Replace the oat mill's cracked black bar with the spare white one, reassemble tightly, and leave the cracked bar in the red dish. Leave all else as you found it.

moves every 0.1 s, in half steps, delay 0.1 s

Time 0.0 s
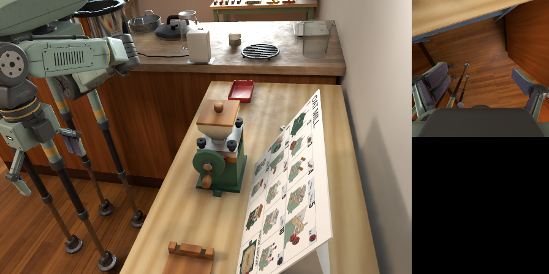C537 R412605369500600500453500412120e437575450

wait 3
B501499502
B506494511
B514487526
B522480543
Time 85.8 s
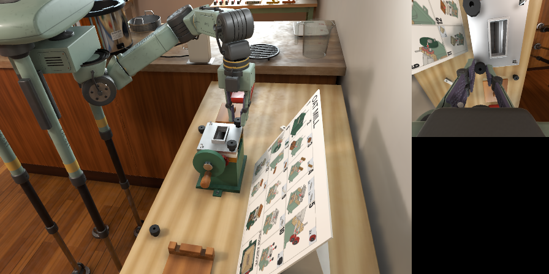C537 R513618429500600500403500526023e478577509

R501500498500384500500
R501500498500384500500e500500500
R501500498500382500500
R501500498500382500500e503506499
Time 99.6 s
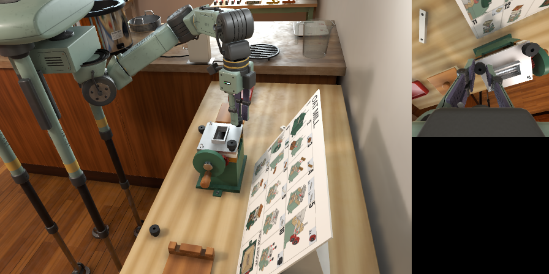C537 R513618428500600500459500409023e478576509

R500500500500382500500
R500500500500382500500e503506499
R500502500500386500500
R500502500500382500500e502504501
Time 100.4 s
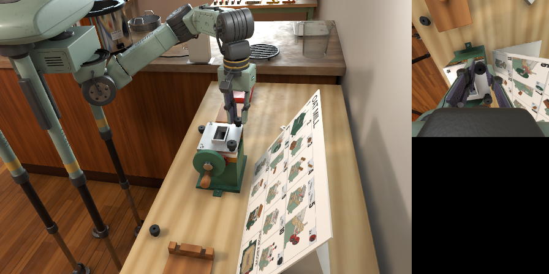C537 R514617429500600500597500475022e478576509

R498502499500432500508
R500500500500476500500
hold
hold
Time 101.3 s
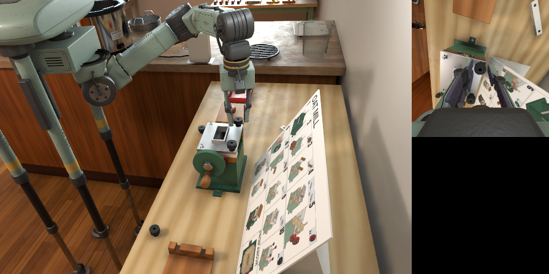C537 R514618428500600500600500491031e478576509

R498500499500614500500e513528498
R500500500500618500500
R500500500500616500500e512526495
R500502500500618500500
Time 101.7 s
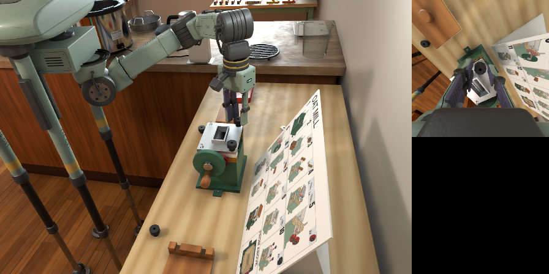C537 R514618429500600500559500419031e481583509

R500500500500616500500e506514497
R500500500500616500500e499494497
R500500500500614500500
R500500500500618500500e501502498
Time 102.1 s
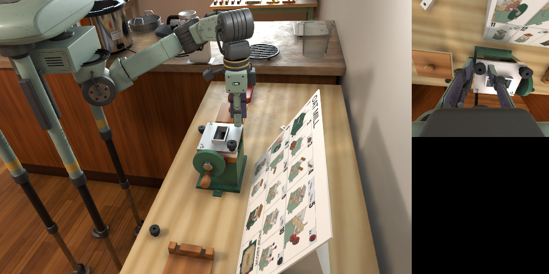C537 R514618428500600500476500403031e482585508

R500502500500618500500e497492501
R500500500501616498500
R500500500501616498500e500500500
R500500500500616500500e497492501
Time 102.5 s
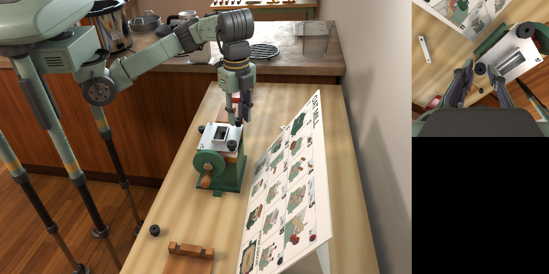C537 R513618428500600500406500467031e483586508

R499498502500614500500
R500500500500618500500e500500500
R501502498500616500500e497492501
R500498500500618500500e499500502
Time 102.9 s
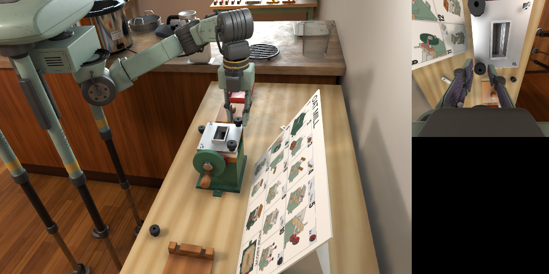C537 R514618428500600500408500539031e483586508

R499500502500616500500e498494499
R500502500500618500500e500500500
R500500500500616500500e501502498
R500500500500620500500e499498502
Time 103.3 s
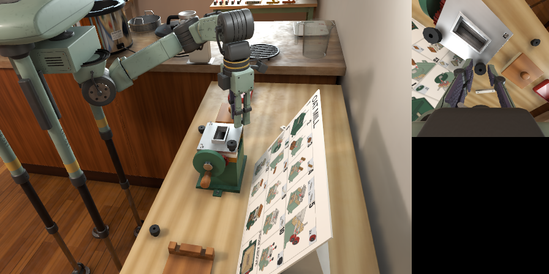C537 R513618428500600500482500598031e483586508

R502500501500616500500e500502500
R500498500500618500500
R500500500500610500483e508524498
R500500500500570500500
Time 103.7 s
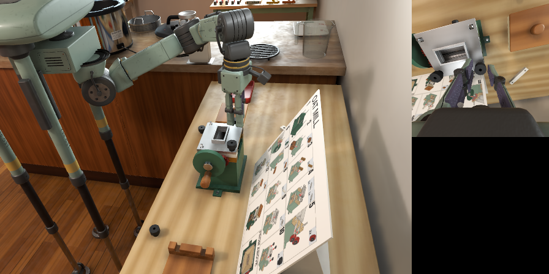C537 R513618429500600500554500584031e483587508

R500500500
R499500497500504500500
hold
hold
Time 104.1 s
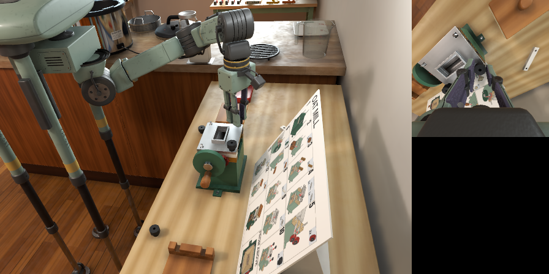C537 R514618429500600500578500563023e484589507

hold
hold
hold
hold
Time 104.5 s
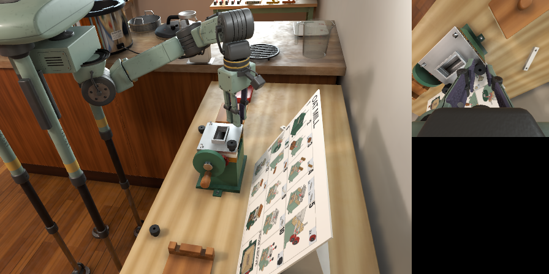C537 R514618429500600500578500563022e484589507

R499500497498450499500e495488504
R499500497498402499500
R499500497500386500500e490476506
R499500497500384500500
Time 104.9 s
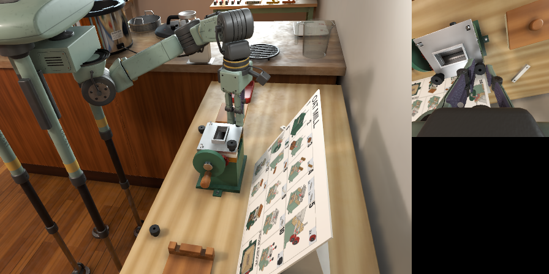C537 R514618429500600500543500591022e483587508

R499500497498380499500e487472507
R501502498500380500500
R501502498500382500500e485468503
R501502498500382500500
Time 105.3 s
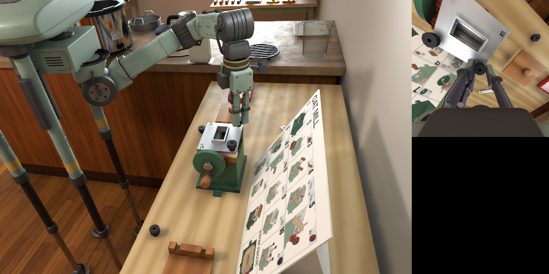C537 R513618429500600500457500590022e481582509

R501502498500384500500
R501502498500382500500e495490502
R501502498500382500500
R501502498500382500500e500500500
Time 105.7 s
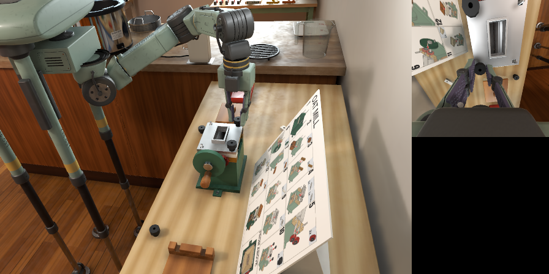C537 R513617429500600500401500515022e478576509

R500502500500384500500
R500502500500384500500e504506500
R500502500500384500500
R500502500500384500500e500500500
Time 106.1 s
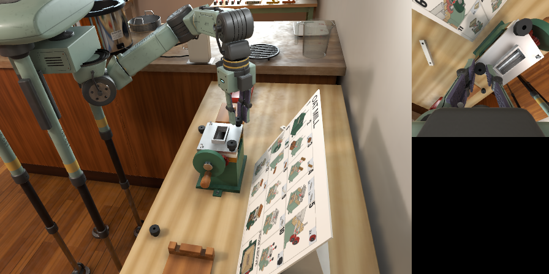C537 R513617428500600500418500443022e478577509

R500502500500384500500
R500502500500382500500e503506499
R500502500500384500500
R500502500499382502500e500500500
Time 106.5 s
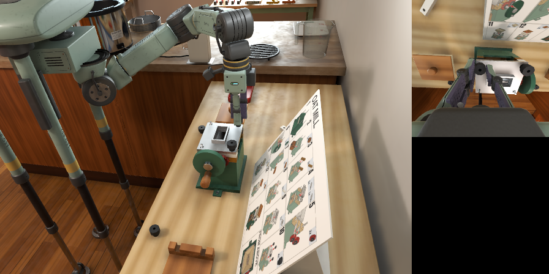C537 R514617428501600500492500400022e478576509

R499502502499386502500e504506502
R498502499500382500500
R498502499500382500500e500500500
R498502499499384502500
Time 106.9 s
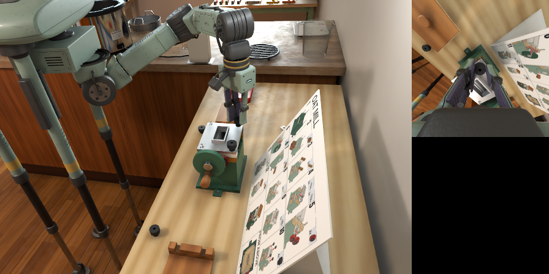C537 R514617429501600500570500429022e478576509

R498502499499382502500
R498502499500392500510
R498502499500432500508
R498502499500476500500
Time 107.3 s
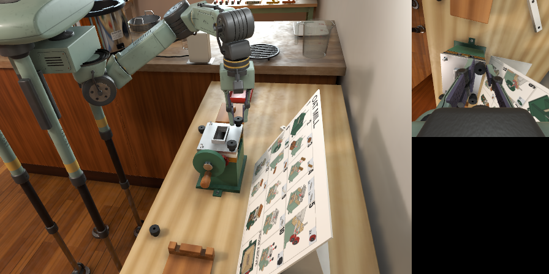C537 R514618429500600500600500501025e477573509

hold
hold
hold
R500500500500550500500e506510501
R500500500500600500500
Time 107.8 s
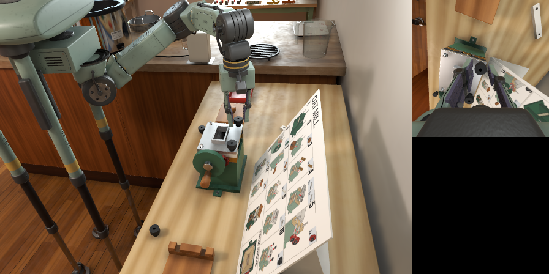C537 R513618428500600500600500506031e476573509

R500500500500620500500e516532500
R500500500500618500500
R500500500500622500500e515530497
R500500500500622500500
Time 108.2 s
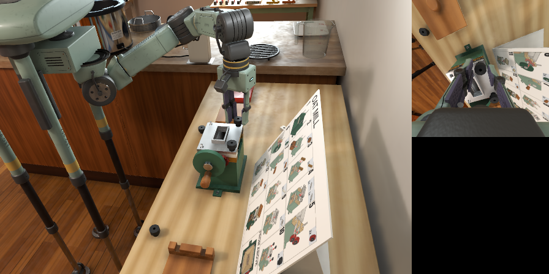C537 R513618429500600500574500432031e479579509

R500500500500622500500e512528495
R501502498500620500500
R500500500500620500500e510522494
R500500500500620500500e499492497
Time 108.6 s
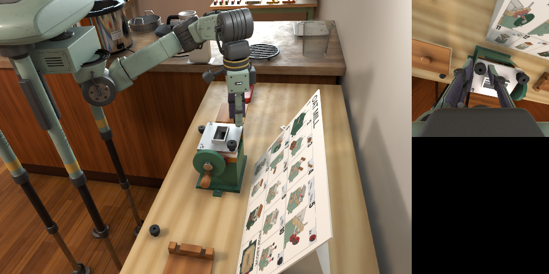C537 R514618428500600499482499402031e483587508

R500500500501622498500
R500500500501620498500e502504496
R500500500500622500500e498494499
R500500500500620500500e500500500
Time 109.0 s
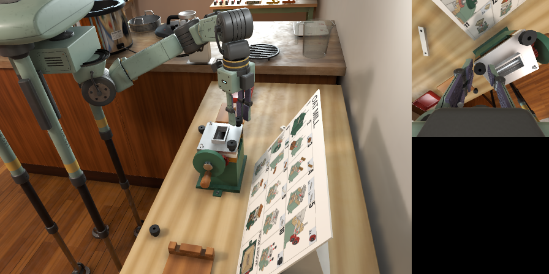C537 R514618428500600500411500454031e482586508

R499500502500620500500e500496500
R500500500500618500500e500498500
R500500500501622498500e501502498
R500500500500620500500e497496501
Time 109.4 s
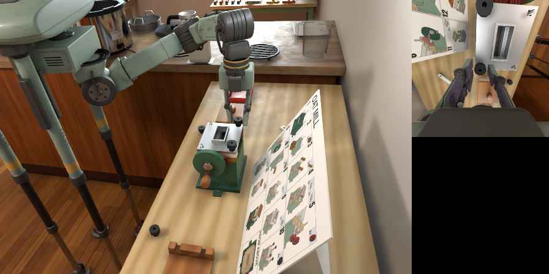C537 R513617428500600500405500530031e483586508

R500500500500622500500e500498500
R502498501500620500500e502506501
R500500500500622500500e499500502
R500500500500612500484e500500500
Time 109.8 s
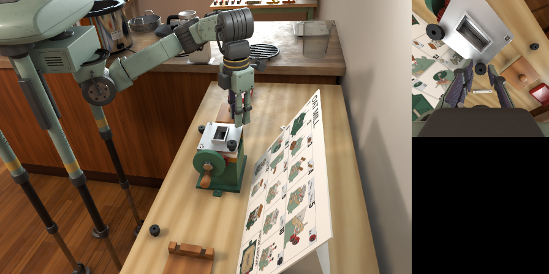C537 R513617428500600500464500593031e483586508

R500500500500570500500
R500500500500526500500
hold
hold
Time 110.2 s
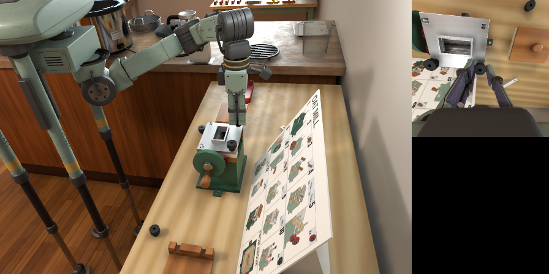C537 R513617429500600500517500598023e483586508

hold
hold
hold
hold
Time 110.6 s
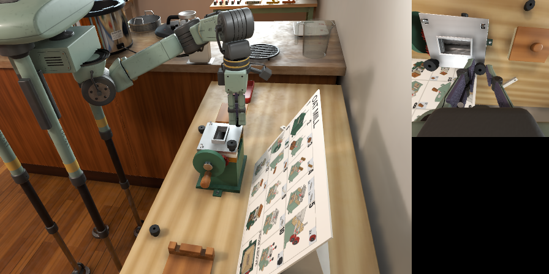C537 R513617429500600500518500598023e483586508

hold
R501500498498448499500
R501500498498398499500e490478506
R501500498500380500500
R501500498500380500500e486468504
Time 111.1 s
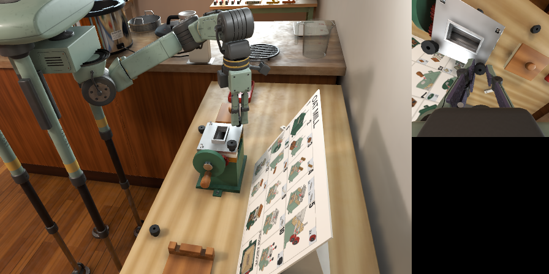C537 R513617429500600500460500592023e481583509

R501500498500380500500
R501500498501376498500e483466502
R501502498501378498500
R501502498500380500500e496490500
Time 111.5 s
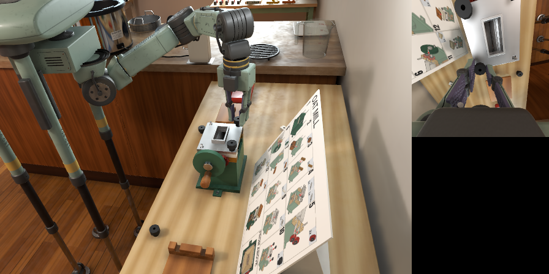C537 R513617429500600500407500537023e479578509

R503502499500378500500
R502502501500380500500e502504501
R502502501500380500500
R500502500500382500500e503504499
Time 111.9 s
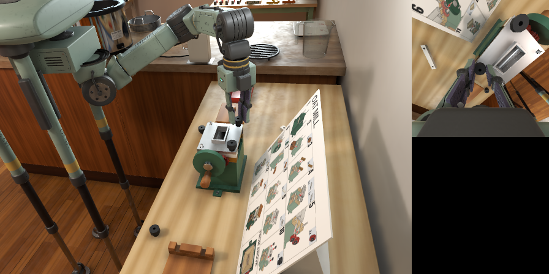C537 R513617428500600500413500450023e478576509

R500502500500378500500
R500502500500378500500e502504501
R500500500500382500500
R499500502499380502500e502504501
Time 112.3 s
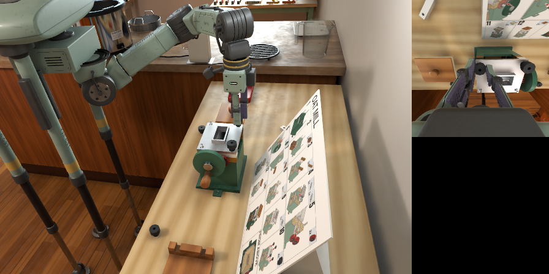C537 R514617428500600500496500400023e478576509

R499498502500378500500
R500498500500378500500e503504499
R498496499500380500500
R498496499499380502500e498498499
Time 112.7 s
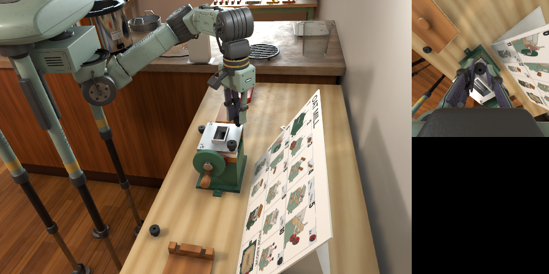C537 R514617429501600500568500426023e478576509

R498496499499378502500e498498499
R500498500500386500500
R498498499500428500500
R498498499500472500500
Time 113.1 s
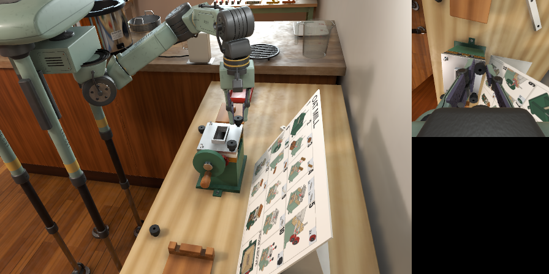C537 R514616429500600500600500504023e477574509

hold
hold
R498482499
R497466505499508502500
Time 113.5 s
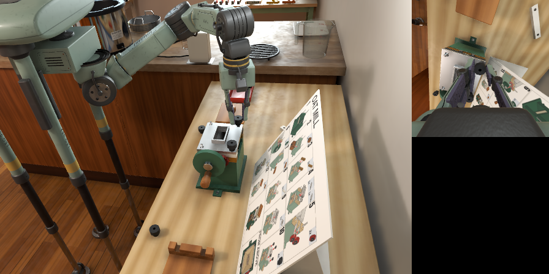C537 R514616429500600500600500506023e477574509

R485464531500538500500
R472476562500572500500e485506560
R465492584500594500500e485522581
R462506589500604500500e487540586
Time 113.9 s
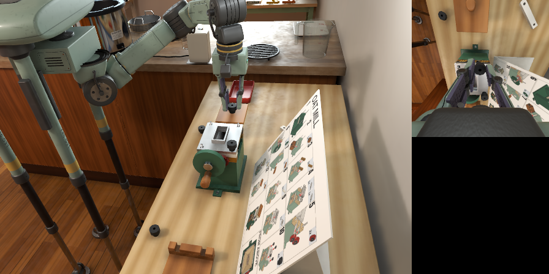C537 R508610440501600500592499461023e474575519

R462520589502608501500e488554585
R461528588502608501500e477544583
R461532588502608501500e457520586
R461534588502608501500e446514585
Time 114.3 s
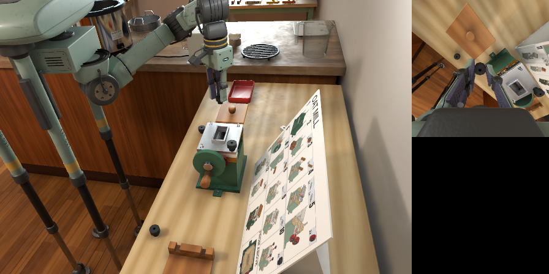C537 R501614456501600499546499411023e471583534

R461536588502608501500e442518580
R462538586501608503500e437520577
R464540583502606501500e429512571
R466546575502608501500e426506564
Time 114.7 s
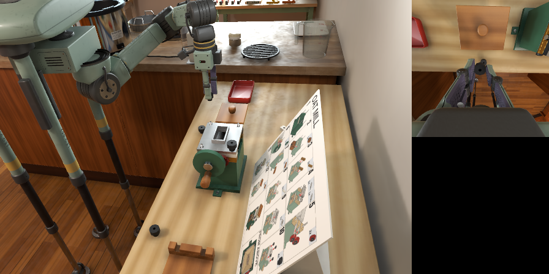C537 R492623477501600499458500409023e454587556

R475564554502604501500e446518548
R485586535502600501500e469538535
R493594517500570500500e489554524
R497586505500536500500e499548513
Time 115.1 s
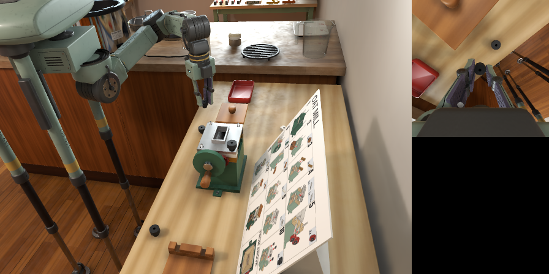C537 R488640486500600500411500455023e446595564

R499564502500514500500e502538508
R500540500e504524502
R500528500e501516503
R500522500e499508502
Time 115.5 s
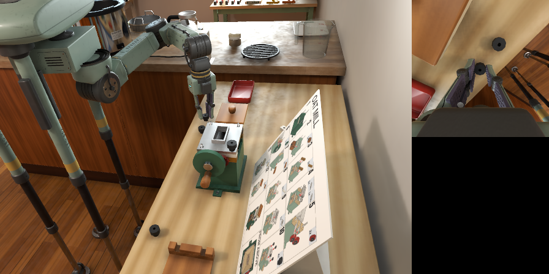C537 R488650486500600500408500461023e447600566

R500512500
R500506500500500500515
hold
hold
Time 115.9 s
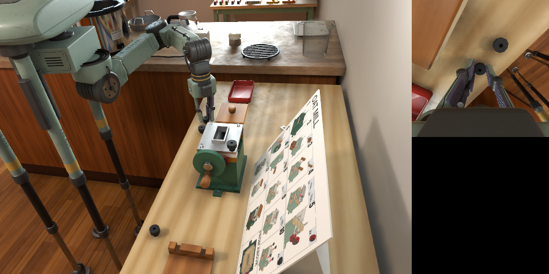C537 R488653486500600500408500461026e447601566

hold
hold
hold
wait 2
R500478500
